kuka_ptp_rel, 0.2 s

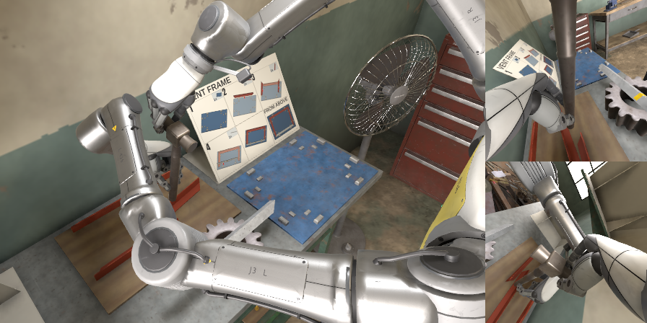R joints 141 19 -145 90 54 19 62, 677 155 377, 40 -3 -91, 6 100 0, 13, tips 15 30 134, 17 70 135, 7 49 68, -11 46 60. L joints 68 34 -40 62 103 -96 -50, 703 152 176, -26 2 -97, 6 100 0, 6, tips 16 -35 134, 17 -65 135, 7 -48 67, -11 -47 60. Torso joints 780. Base. Camera 177 543 834, 44 -58 -68, -79 -61 0

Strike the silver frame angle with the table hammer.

R: PTP_REL {A1 -0.01, A2 -0.28, A3 -0.10, A4 -0.38, A5 -0.17, A6 0.18, A7 0.38}
R: GRIP(0.5)
L: PTP_REL {A1 -0.09, A2 0.08, A3 0.03, A4 0.09, A5 0.02, A6 0.02, A7 -0.05}
L: GRIP(0.0)
